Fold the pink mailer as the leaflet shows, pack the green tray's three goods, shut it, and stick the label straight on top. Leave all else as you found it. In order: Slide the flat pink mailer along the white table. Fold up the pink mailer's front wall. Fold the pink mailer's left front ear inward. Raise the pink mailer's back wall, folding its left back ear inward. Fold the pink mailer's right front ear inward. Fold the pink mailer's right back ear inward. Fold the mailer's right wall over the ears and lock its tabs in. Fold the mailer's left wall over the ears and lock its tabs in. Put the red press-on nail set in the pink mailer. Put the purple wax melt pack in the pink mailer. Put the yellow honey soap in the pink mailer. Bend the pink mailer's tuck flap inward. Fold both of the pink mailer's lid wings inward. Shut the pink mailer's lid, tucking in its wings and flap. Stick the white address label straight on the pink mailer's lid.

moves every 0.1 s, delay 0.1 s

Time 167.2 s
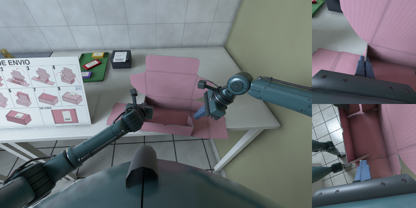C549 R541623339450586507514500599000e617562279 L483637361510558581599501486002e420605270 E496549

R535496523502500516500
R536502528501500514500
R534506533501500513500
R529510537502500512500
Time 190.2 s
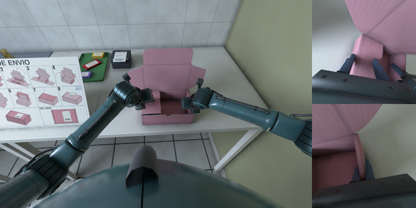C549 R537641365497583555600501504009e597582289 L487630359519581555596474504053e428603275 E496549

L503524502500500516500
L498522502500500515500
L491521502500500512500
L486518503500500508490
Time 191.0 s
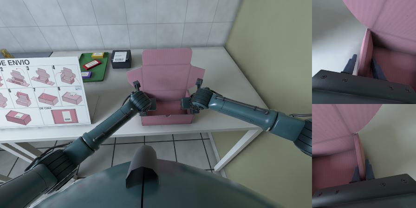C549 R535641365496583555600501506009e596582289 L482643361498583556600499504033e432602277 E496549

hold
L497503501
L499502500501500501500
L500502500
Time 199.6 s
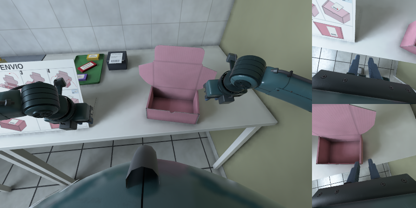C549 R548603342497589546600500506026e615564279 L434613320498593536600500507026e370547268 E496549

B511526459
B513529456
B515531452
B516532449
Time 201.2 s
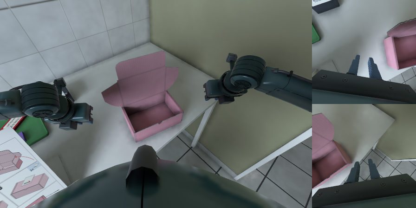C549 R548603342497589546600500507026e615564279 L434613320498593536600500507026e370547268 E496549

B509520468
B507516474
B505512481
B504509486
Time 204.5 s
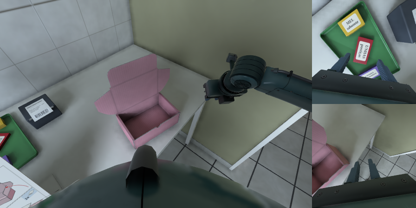C549 R548603342497589546600500506026e615564280 L331632311499600509600500508079e365548248 E496549

L498542502
L499526501500500500472
L500510500
hold
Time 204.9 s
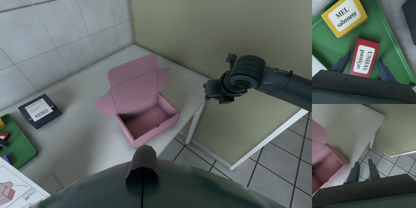C549 R548603342497589546600500506026e615564280 L329646312499600509600500508071e367555254 E496549

hold
hold
hold
hold
L500504500500501500490
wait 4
L500478499
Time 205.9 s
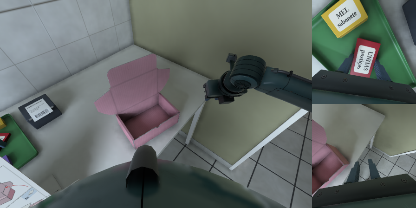C549 R548603342497589546600500506026e615564280 L330646312499600509600500508059e367555254 E496549

L502452499
L513441500500498500500
L528447502500497500500
L543462506499496500500
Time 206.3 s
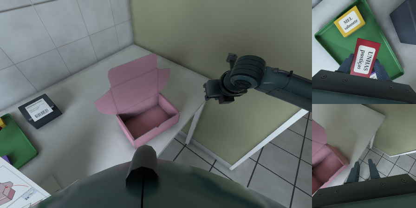C549 R548603342497589546600500506026e615564280 L334627312499600509600501509059e363545242 E496549

L555475508499494499500
L561482509500494499500
L563484509500494499500
L563485510500494499500e500496510
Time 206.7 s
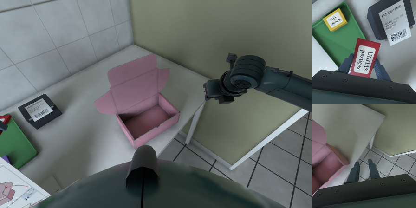C549 R548603342497589546600500506026e615564280 L359617315498600508598501517059e363543239 E496549

L563485510500494499500e501496515
L564485510500494500500e503498520
L563486508499494500500e504499524
L563487506500494499500e506497528
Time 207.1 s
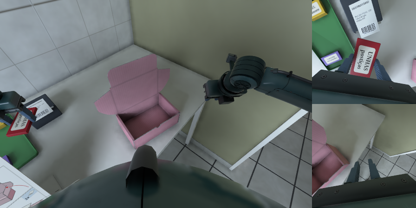C549 R548603342497589546600500506026e615564280 L387610320497600508596501527059e364542248 E496549

L564489503500494499500
L564492497500494499500
L564495493500493499500
L564498489500493499500
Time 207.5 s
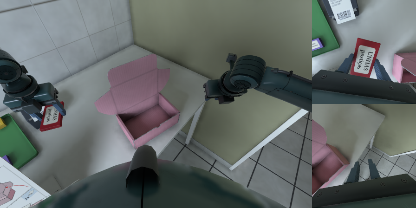C549 R548603342497589546600500506026e615564280 L415606320496600508593501536059e369542262 E496549

L563500487499494499500e520499539
L563501487499494499500
L563502490500494499500
L562508499500493499500
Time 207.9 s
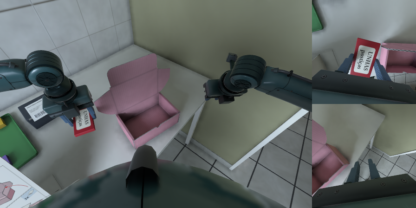C549 R548602342497589546600500506026e615564280 L443605315496600507590501544059e381542281 E496549

L560514511500493499500
L555520524500493499500e551512539
L548524534500493499500e550514531
L543527540500494499500e550514525
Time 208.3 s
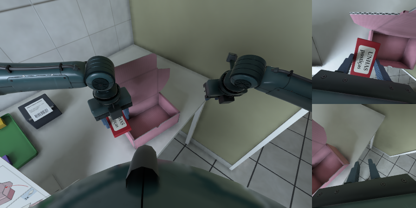C549 R548603342497589546600500506026e615564280 L468612322495600507584501554059e403548298 E496549

L538526539501494499500e547515519
L523516524
L507505509
hold
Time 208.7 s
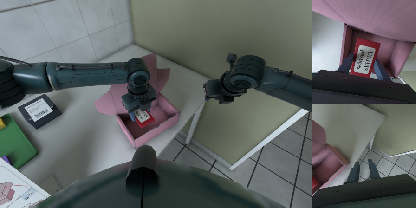C549 R548603342497589546600500506026e615564280 L482621335495600507581500559059e416552303 E496549

L498500501500500500500
hold
hold
L499500500
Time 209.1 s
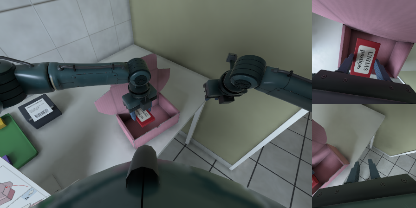C549 R548603342497589546600500506026e615564280 L481621335495600507581500559059e416552304 E496549

hold
L499504501
L497523503
L495543505
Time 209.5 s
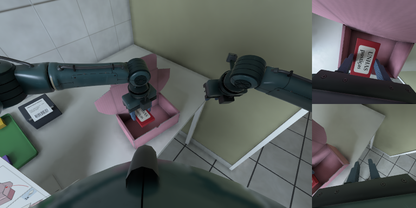C549 R548602342497589546600500506026e615564280 L481623336495600507581500559059e417554303 E496549

L494546505
L495540504
L498531502e506513498
L500524501500500500512
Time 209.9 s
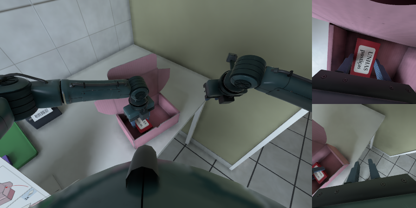C549 R548602342497589546600500506026e615564280 L479642337495600507581500559059e419563302 E496549

L500513500
hold
L500500500
hold
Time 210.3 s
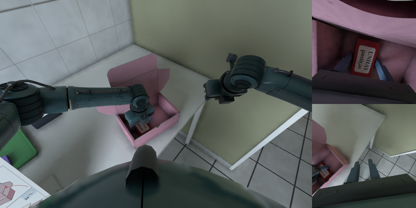C549 R548603342497589546600500506026e615564280 L479647337495600507581500559071e420565301 E496549

hold
hold
hold
L502473497
L503446493
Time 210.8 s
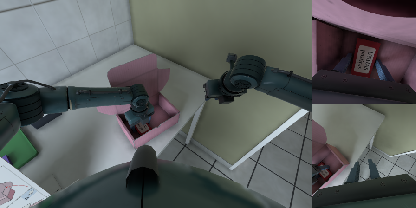C549 R548603342497589546600500506026e615564280 L479642337495600507581500559071e419563302 E496549

L500437489500498500500e484467503
L494441483500495500500e481468500
L479452473501488501500e471474493
L463464464501481502500e459481484
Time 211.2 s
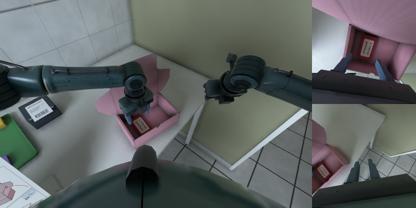C549 R548603342497589546600500506026e615564280 L475617329494600508575500566071e409550301 E496549

L452471462500477502500e454484477
L446475467500476502500e453486471
L441483480500475502500e453490465
L435489493500475502500e455491460
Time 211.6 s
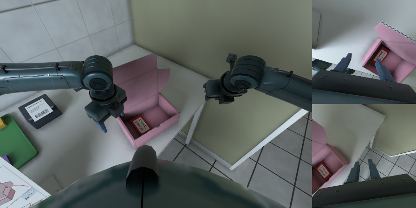C549 R548603342497589546600500507026e615564280 L453607316489599506547500588071e389544289 E496549

L433494504500476502500
L433498511500476502500
L433501513500477502500
L433503510500477503500
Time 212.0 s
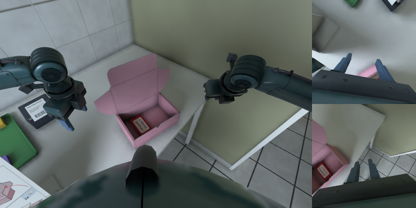C549 R548602342497589546600500507026e615564280 L423605319485599501512500599071e374543271 E496549

L434506502500477503500e482498467
L435510493500477502500e484499465
L438514482500476502500e485501462
L441519473499477502500e487500461
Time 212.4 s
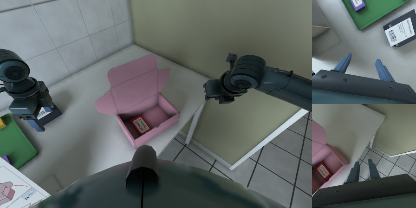C549 R548603342497589546600500507026e615564280 L395610316483598495476501597071e367543255 E496549

L443521470499478502500
L444521469499478502500
L445521468499478502500
L445521467499478502500
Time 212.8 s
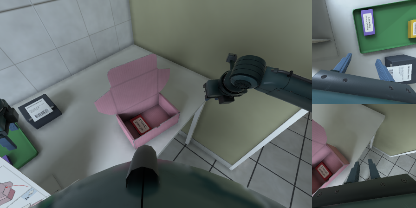C549 R548603342497589546600500507026e615564280 L370619301483598487444501583071e363543239 E496549

L445521467499478502500
L449519470499479502500
L468512482500487502500
L490504494
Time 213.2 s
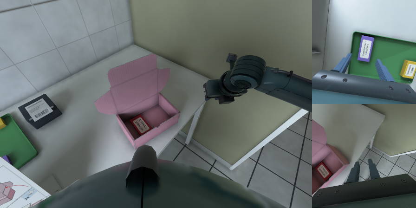C549 R548603342497589546600500506026e615564280 L349627289485597482423500564071e363543232 E496549

hold
L501499501
hold
hold
hold
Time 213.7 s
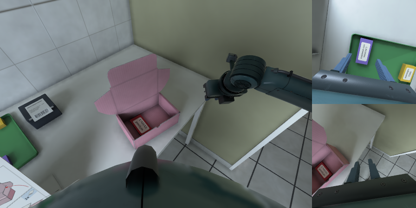C549 R548603342497589546600500506026e615564280 L349627289484597482423500564071e362543231 E496549

hold
hold
L501500501
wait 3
L496524497499499499500
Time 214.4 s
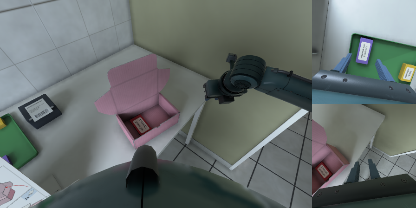C549 R548603342497589546600500506026e615564280 L349627289484597482423500564071e362543232 E496549

L493546495
L494546495500499500500
L496532497500499500472
L499516498
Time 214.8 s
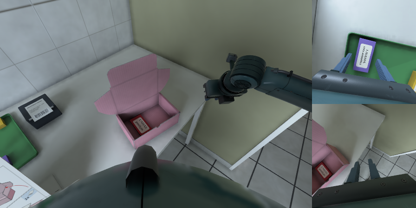C549 R548603342497589546600500506026e615564280 L347643287485597480422501563070e363547239 E496549

hold
hold
hold
hold
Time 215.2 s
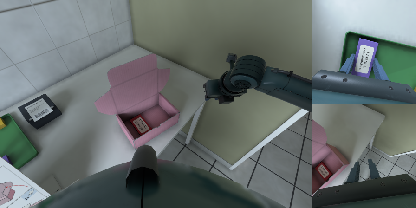C549 R548603342497589546600500506026e615564280 L347645287485597480422501562051e363547239 E496549

hold
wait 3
L502473502
L505446505500501500500
L515441510500505500500
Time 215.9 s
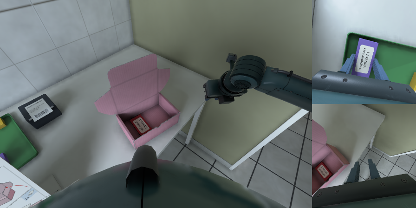C549 R548603342497589546600500506026e615564280 L348634288485597481422501563051e363544234 E496549

L528449517500509500500
L541463526500514500500
L551475531499518501500
Re500500500 L556481533499520501500e503500533
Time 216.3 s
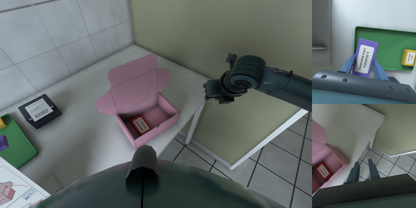C549 R548603342497589546600500506026e615564280 L365617299481597484437500577051e363543237 E496549

L557483533500520500500
L557483533500520499500
L558485531500520499500
L560486528500520500500
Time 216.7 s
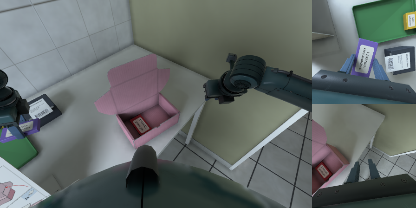C549 R548603342497589546600500506026e615564280 L390610314478597490464501593051e366543255 E496549

L562487522500521500500e518496544
L564490512500521500500
L566494501500521500500
L565498492500520499500
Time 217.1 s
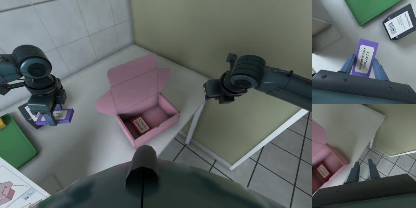C549 R548602342497589546600500506026e615564280 L418605320475597498495501600051e375543273 E496549

L565499488500520499500
L566501487500520500500e534502538
L566502490500521500500e540501539
L566506501500522499500e546502538
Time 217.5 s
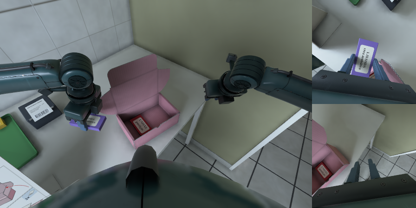C549 R548603342497589546600500506026e615565280 L448606315476597506527501596051e390545290 E496549

L563510513500522499500
L558513527500521500500
L553517537500521499500
L550519543500521499500
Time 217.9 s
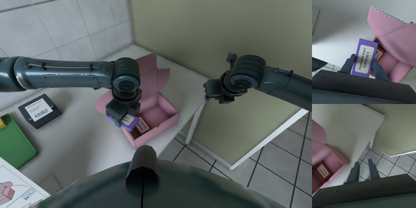C549 R548602342497589546600500506026e615564280 L474611325479597513557501582051e413547303 E496549

L548519545501520499500e548506513
L547518545501520500500
L543516542501519500500
L526511526501512499500
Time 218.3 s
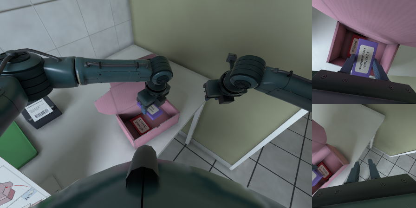C549 R548603342497589546600500506026e615564280 L494620344484597518579502562051e436551307 E496549

L507504510
hold
hold
hold
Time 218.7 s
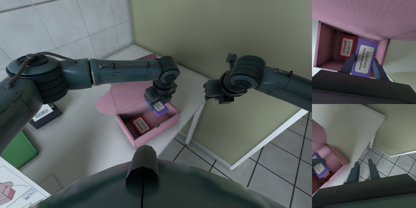C549 R548603342497589546600500506026e615564280 L497621347486597519581500559051e438552307 E496549

hold
hold
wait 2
L498523504
L497545507
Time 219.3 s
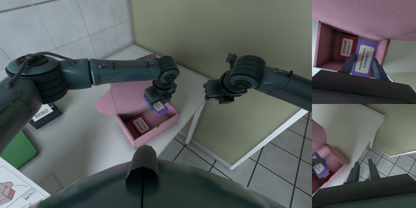C549 R548603342497589546600500506026e615564280 L496622347486597519581500559051e438554307 E496549

L497549505e509524495
L498541504e509519495
L499532502
L499524501501500500512
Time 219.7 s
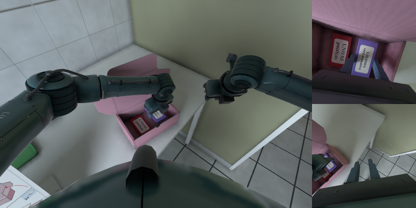C549 R548603342497589546600500506026e615564280 L495642349485597519581501559051e442564305 E496549

L500513500
hold
hold
L500500500
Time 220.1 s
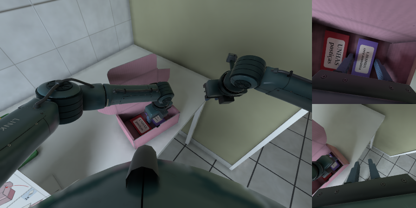C549 R548603342497589546600500506026e615564280 L495647349485597520581500559063e443566304 E496549

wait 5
L500500499
hold
hold
hold
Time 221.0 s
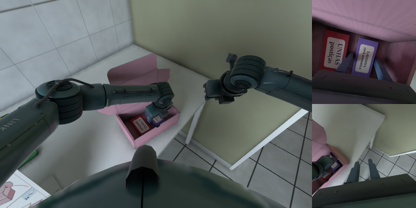C549 R548603342497589546600500506026e615564280 L495647349485597520581500559063e443566304 E496549

L502473497
L503447493e487470509
L500439489e482466508
L493443484500499500500e477469505
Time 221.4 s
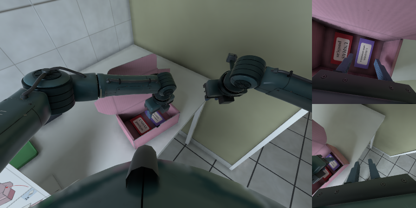C549 R548603342497589546600500506026e615564280 L495629346485597520581500559063e438556307 E496549

L476456474501498501500e465475501
L460470463501498502500e451481495
L452479458501498502500e448485490
L450482457502497502500e450485486
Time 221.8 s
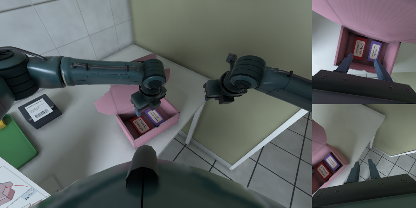C549 R548603342497589546600500507026e615564280 L481614332484596522579500561063e418547305 E496549

L449483458502497502500
L447484463501497502500
L440486473501497503500
L435490485502497503500
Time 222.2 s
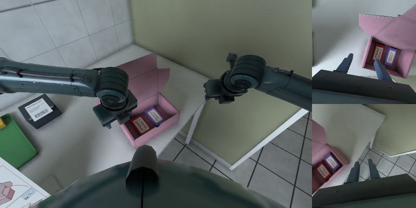C549 R548602342497589546600500507026e615564280 L457606316480595524577500564063e395542294 E496549

L433495498502497503500e448491454
L433498508502498503500e455493451
L433499514502498502500e463498450
L433500514501497502535e469499451
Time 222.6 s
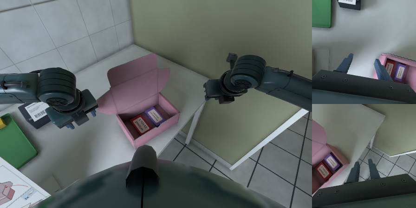C549 R548602342497589546600500507026e615564280 L428605318477594527574500567063e375539272 E496549

L433502513502497503500e476500454
L434505512502498503500e481503458
L434508510502498503500e486504461
L434511508502497502500e490503466
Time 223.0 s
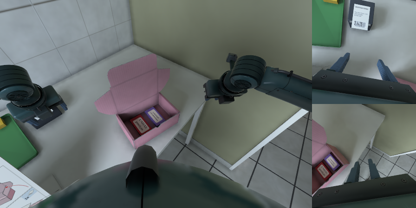C549 R548603342497589546600500507026e615564280 L398607323472592528572500569091e366540253 E496549

L435513507502497502500e493503471
L435514506502498503500
L435515506503498503500
L435516505503497502500
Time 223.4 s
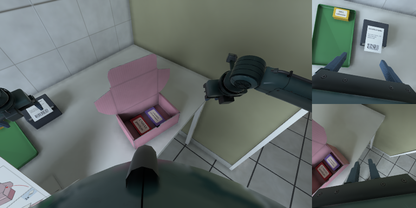C549 R548603342497589546600500506026e615564280 L369614326468590530569501572098e363542242 E496549

L436515505502497502500
L436515506502498502500
L436515506502498502500
L436516506502498502500
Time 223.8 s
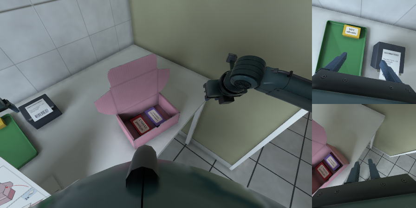C549 R548603342497589546600500506026e615564280 L340621327465588531567501575098e363544242 E496549

L436516507502498502500e504504521
L441515506502497502500e506505526
L465507505502498502500
L490502503
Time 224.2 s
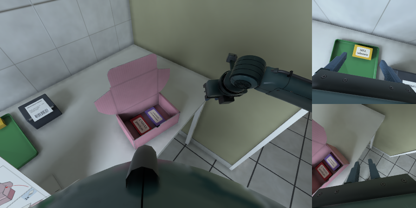C549 R548603342497589546600500506026e615564280 L316626329461587532564501577098e365545250 E496549

L500500502
hold
hold
hold
hold
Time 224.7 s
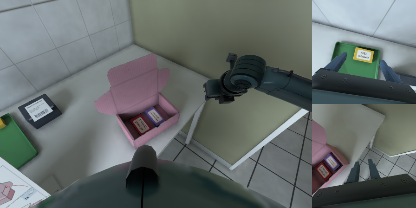C549 R548602342497589546600500506026e615564280 L316626329461586532564501577098e365546251 E496549

hold
hold
hold
L501501501
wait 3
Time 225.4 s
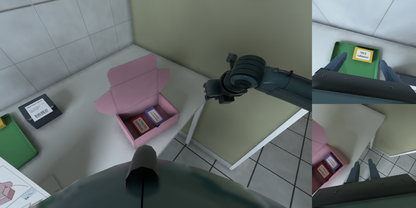C549 R548602342497589546600500506026e615564280 L316626330461586532564501577098e365546251 E496549

L495523505500500499500
L491545510
L491545509500500499500
L494531506500500500473
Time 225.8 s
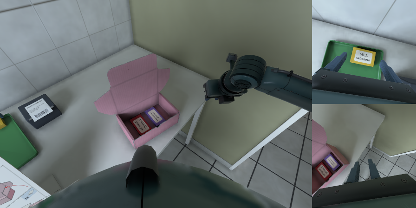C549 R548603342497589546600500506026e615564280 L313640333462587532564500577098e370555261 E496549

L497515502
L500505501
hold
hold
